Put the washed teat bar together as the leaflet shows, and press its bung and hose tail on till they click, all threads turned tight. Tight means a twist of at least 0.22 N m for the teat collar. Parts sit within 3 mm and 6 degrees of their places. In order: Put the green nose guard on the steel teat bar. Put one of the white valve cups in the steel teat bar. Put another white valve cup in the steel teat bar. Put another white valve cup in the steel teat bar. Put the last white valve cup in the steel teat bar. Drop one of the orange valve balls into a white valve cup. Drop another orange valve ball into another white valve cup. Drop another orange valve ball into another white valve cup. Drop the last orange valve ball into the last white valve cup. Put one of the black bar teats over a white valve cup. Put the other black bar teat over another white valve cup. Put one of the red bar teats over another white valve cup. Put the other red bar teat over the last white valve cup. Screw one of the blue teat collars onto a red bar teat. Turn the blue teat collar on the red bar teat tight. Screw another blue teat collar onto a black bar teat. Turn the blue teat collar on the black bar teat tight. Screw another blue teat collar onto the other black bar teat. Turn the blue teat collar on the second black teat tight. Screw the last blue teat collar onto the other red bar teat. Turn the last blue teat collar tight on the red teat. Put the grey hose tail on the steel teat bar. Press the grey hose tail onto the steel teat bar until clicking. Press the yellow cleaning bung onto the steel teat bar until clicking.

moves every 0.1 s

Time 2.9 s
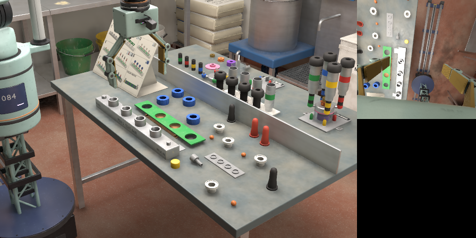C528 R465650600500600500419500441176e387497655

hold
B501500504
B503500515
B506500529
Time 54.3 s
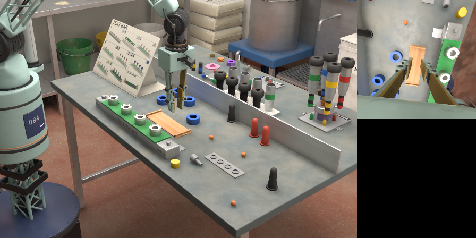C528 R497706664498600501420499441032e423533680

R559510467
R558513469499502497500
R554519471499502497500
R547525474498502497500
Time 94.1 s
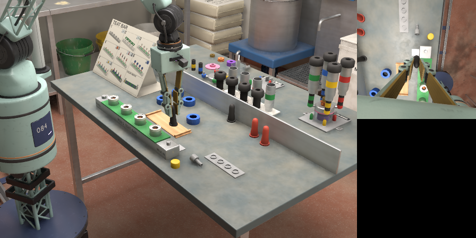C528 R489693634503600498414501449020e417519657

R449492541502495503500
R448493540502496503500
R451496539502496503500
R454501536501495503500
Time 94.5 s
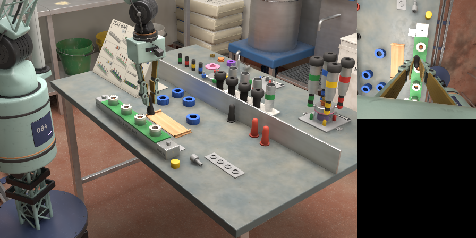C528 R467691651503600499418501443020e403509667

R463507529501496503500
R479515517502497503500
R492517507
R500514502
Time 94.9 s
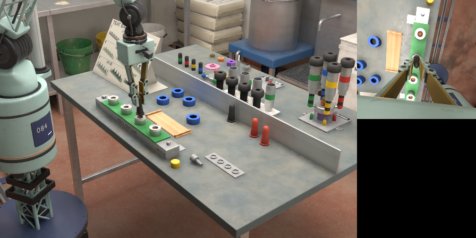C528 R458697658501600499420500440020e402508671

R501507500
hold
hold
R500500500
hold
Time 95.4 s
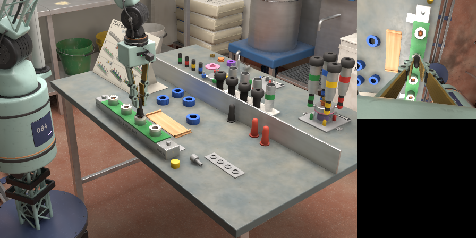C528 R459698657500600500420500440020e404509670

R500501500
R500502500
R500503501
R500504501
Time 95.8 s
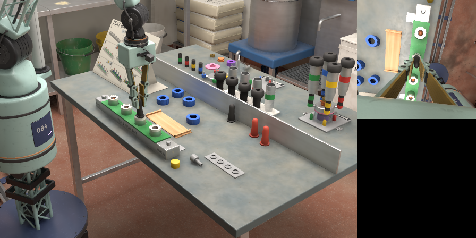C528 R459699658500600500420500440020e405509670

R500503500
hold
hold
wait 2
R500500500500500500516
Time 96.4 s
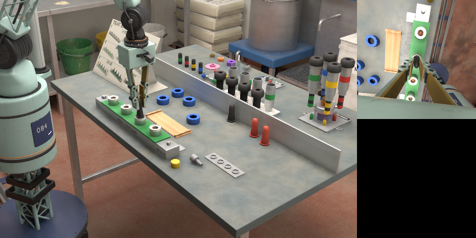C528 R459699658500600500420500440020e406510669

hold
hold
hold
hold
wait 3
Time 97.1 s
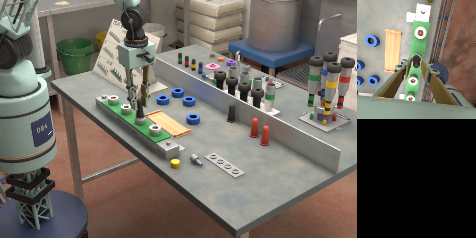C528 R459699658500600500420500440036e406510669

R500495500
R500488500500499500500
R502473501500495500500
R505461502500490500497
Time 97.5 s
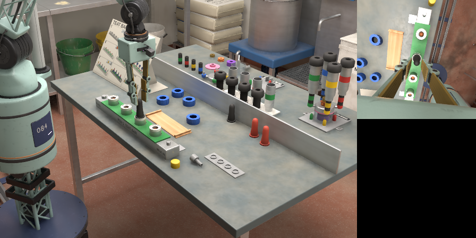C528 R459691658500600500423500436036e400507671

R515456504500485500500
R526461507500482500500
R541478511500478501500
R550495514500475501500
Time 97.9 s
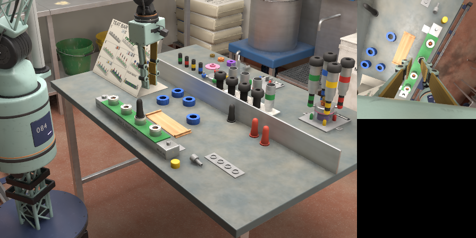C528 R472677661500600500444500417033e394503675

R559509516500473500500
R560513517501471500500
R561514518501470499500
R562515518501470498500
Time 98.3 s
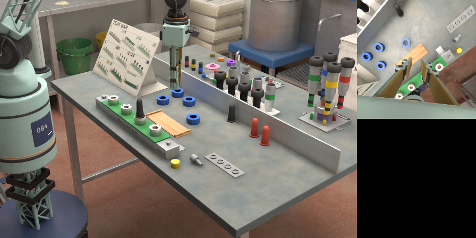C528 R498682669498600500484499401033e413513677

R561514518501470497500
R562515517501470497500
R562515517500471498500
R562515518500472497500
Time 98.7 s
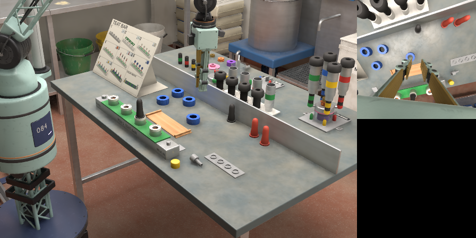C528 R523688676497600500527500404033e432527681

R562516518501474497500
R560518517501476497500
R553525515501479497500
R543532512500483497500
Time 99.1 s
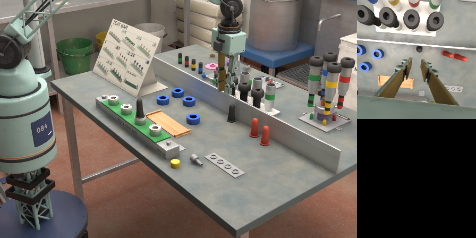C528 R547696683497600500558502418033e450543684

R526533507500489497500
R511528504500494497500
R502517501
R501510501
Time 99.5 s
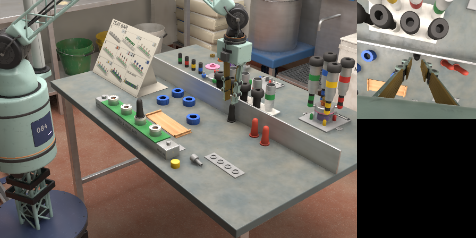C528 R552706684499600500564501423033e457552685

R500505500
hold
hold
hold
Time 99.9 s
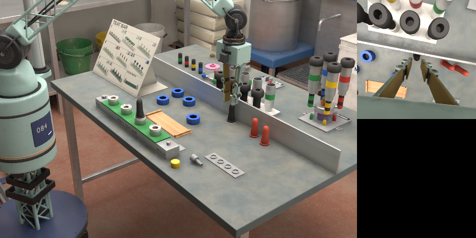C528 R552707684500600500564500423033e457552685

R502506501
R503514501
R503524501
R501527501
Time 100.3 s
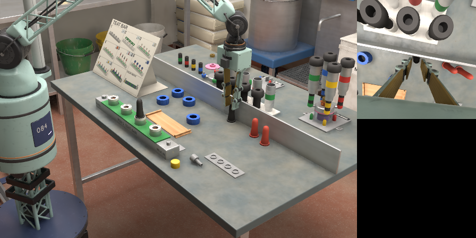C528 R553714684499600500564500423033e460555686

R500522500
R500512500
R500503500
hold
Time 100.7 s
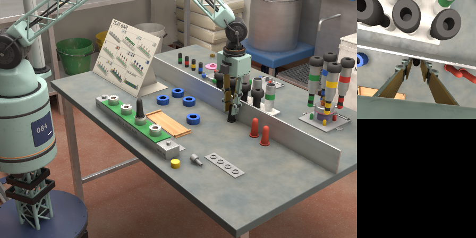C528 R553719685500600500564500423033e462559686

hold
R500500500500500500486
hold
hold
hold
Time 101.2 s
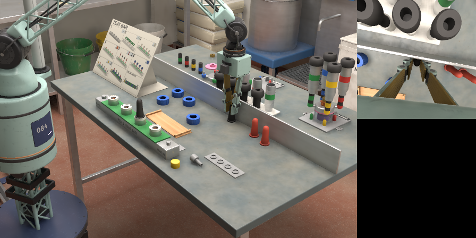C528 R553719685500600500564500423025e462559686

hold
hold
hold
hold
R500495500
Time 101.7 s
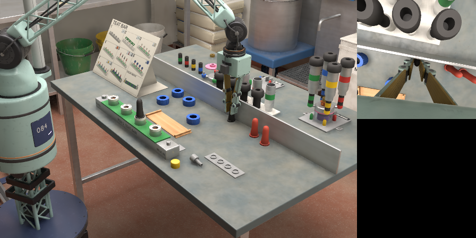C528 R553719685500600500564500423021e462559686

R498489500
R487478499
R475471499
R459470498
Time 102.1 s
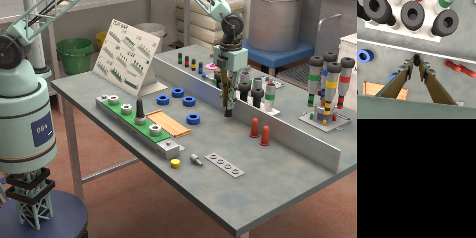C528 R547711684500600500564499423021e456551685

R447477498
R439482497501501501500
R438485497
R438488497
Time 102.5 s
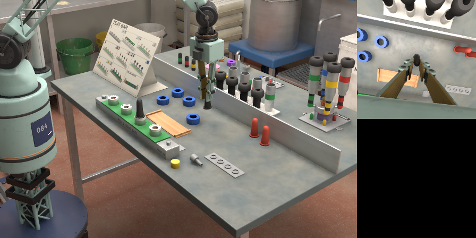C528 R523702683502600500563499422021e439533684

R437488498
R437489497
R437489497500501503500
R437490497
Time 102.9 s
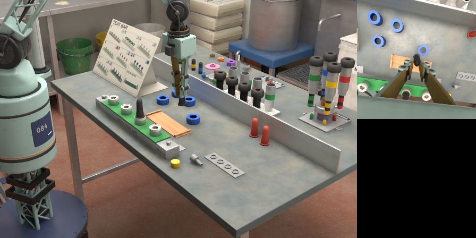C528 R496698682503600500563499422021e422519684

R437489497500501503500
R437489496
R438490497500501503500
R437492497
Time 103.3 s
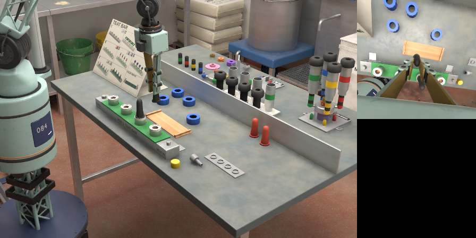C528 R469693680503600500561498421021e404508683

R438494497500501504500
R443498497500502504500
R451503498
R469511499
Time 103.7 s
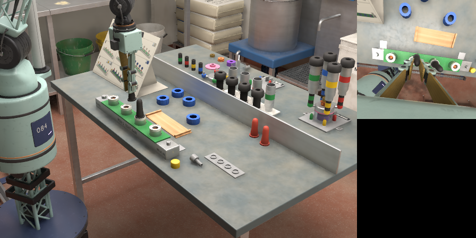C528 R445692679502600500560499420021e391502682

R486517499
R497515500
R499509500
hold
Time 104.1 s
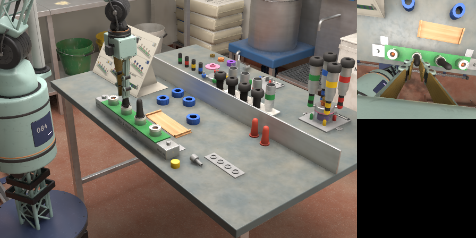C528 R441697679500600500560500420021e396504682

hold
hold
hold
R500502500
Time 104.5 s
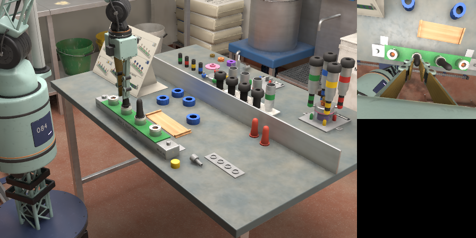C528 R441698679500600500560500420021e396504682

R500503499
R500504499
R500503500
hold
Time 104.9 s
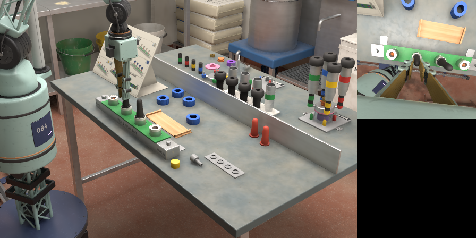C528 R441699679500600500560501420021e398505682

hold
R500500500
hold
R500500500500500500515
hold
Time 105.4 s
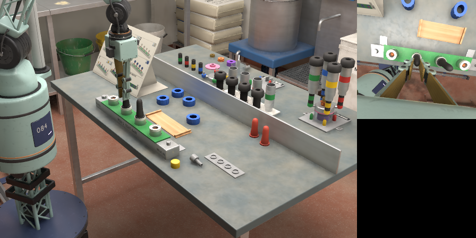C528 R441699679500600500560500420021e398505682

hold
hold
hold
hold
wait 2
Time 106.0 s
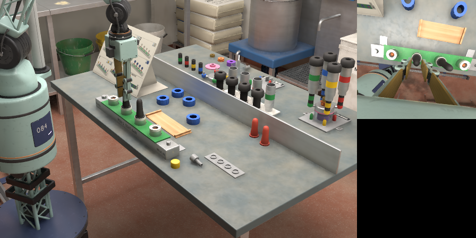C528 R441699679500600500560500420036e398505682

R500495500
R500488500500500500506
R503473499
R509462497500501500500
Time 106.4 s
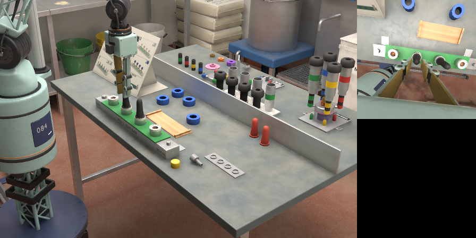C528 R442693679500600500560500420039e391502682

R522462493
R537472489500502500500
R551487485500503501500
R558499482500503500500
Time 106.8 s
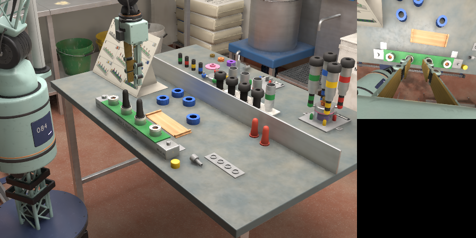C528 R456681675500600501558501418042e387501681

R563507481
R563508481499502499500
R563507481
R564508481499502498500
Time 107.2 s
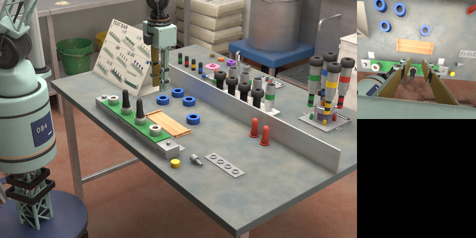C528 R482683667498600501555502417042e407510676

R563508481499502498500
R564509481499502497500
R564509481499502497500
R563508480
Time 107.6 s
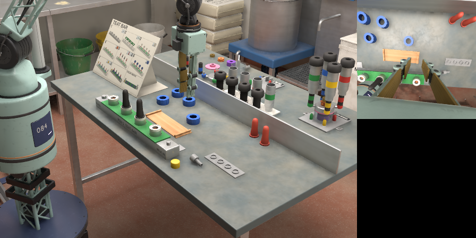C528 R509686659498600501553502415042e425522672

R563508480499501497500
R562508481499501497500
R563508481499501497500
R564509481499501497500
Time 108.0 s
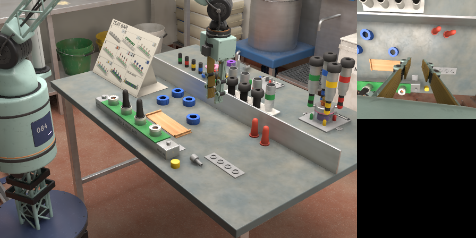C528 R535689651497600501552502414042e442537667

R564509481499501497500
R564509482499501497500
R563510481499501497500
R562511481
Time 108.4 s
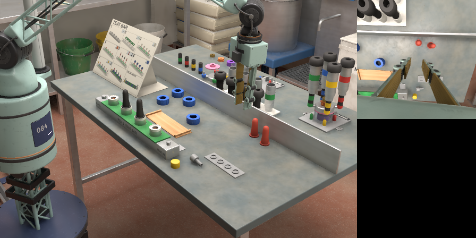C528 R562692644497600501550502414042e459558663

R555519483
R546528486499501497500
R528531491
R513529496
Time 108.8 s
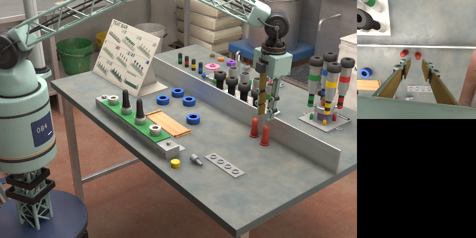C528 R581702638497600500550502413042e473581659

R504519499
R502511500500500497500
hold
hold
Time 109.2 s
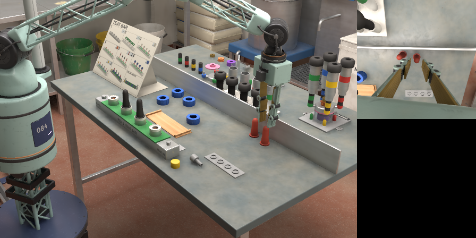C528 R582707638499600500550501413042e473582659

hold
R500501500
hold
hold
R500507500
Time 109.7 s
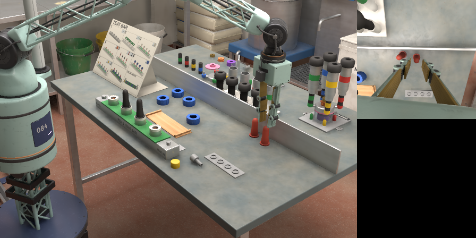C528 R582707638500600500550500413042e473581659

R500514500
R500524500
R500527500
R500522500
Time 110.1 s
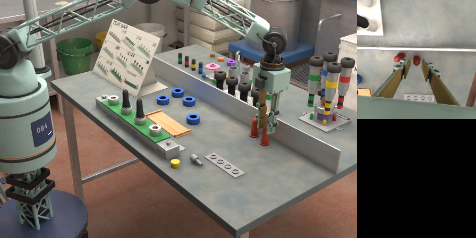C528 R582716638500600500550501413042e475586658

R500512500
R500504500
hold
hold
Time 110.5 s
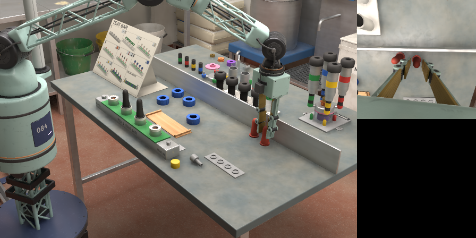C528 R582719638500600500550500413042e476587658

R500499500500500500477
hold
hold
hold
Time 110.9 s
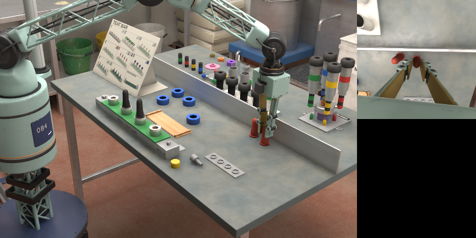C528 R582719638500600500550500413026e476587658

hold
hold
hold
hold
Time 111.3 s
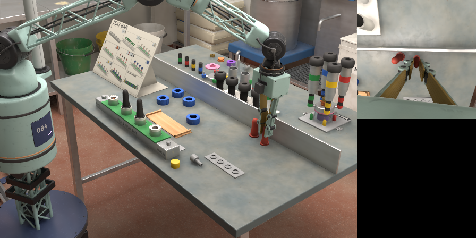C528 R582719638500600500550500413020e476587658

R500494500
R498487500
R485477499
R470470499500501500500
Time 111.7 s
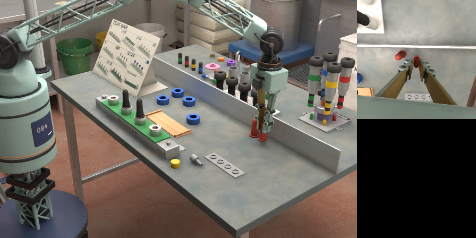C528 R577713637500600500549500413020e473582658

R455469499
R447476500500502500500
R439483499
R435484499500502502500
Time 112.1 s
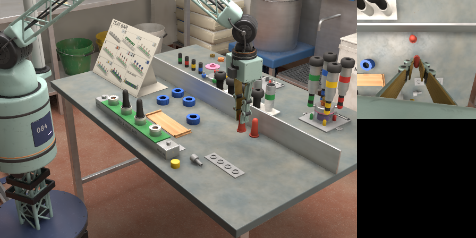C528 R554703637503600500547498412020e458556659

R434485498501502503500
R434487499501502503500
R433488499501502503500
R433488499500503503500
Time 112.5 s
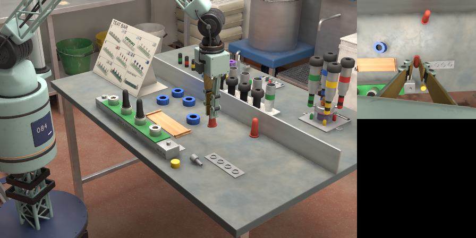C528 R525697637503600500544498410020e440536659

R434488498500503504500
R434488499501503504500
R434489499501503503500
R434490498500503503500
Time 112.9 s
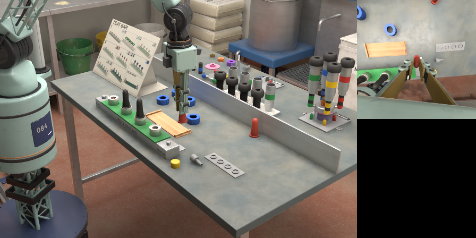C528 R497692636503600500540498408020e421521659

R437495499500503504500
R442500499501503504500
R459509499501503503500
R478516499
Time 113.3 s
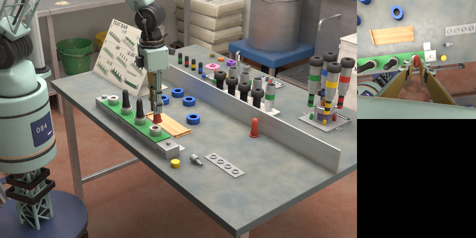C528 R476694635503600500536499407020e409513659

R494516500
R498511499
hold
R501502500
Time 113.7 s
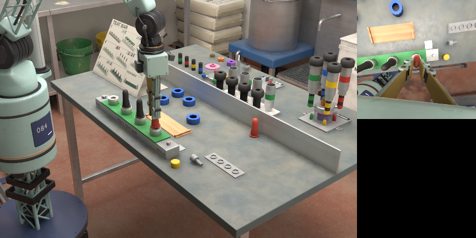C528 R475698635501600500536500407020e412515657

R500500500500500501500
R500500500
hold
R500501500
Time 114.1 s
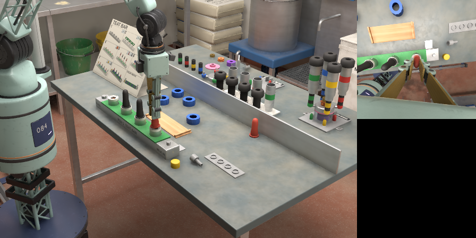C528 R475698635500600500536500407020e412516657

R500503500
R500503500
R500503501
hold
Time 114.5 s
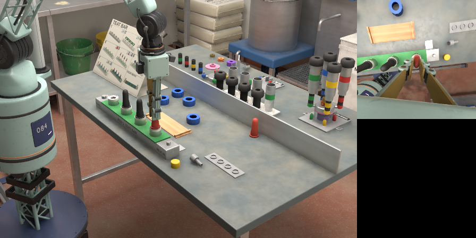C528 R475699635500600500536500407020e413516657

R500501500
hold
hold
R500500500500500500516
hold
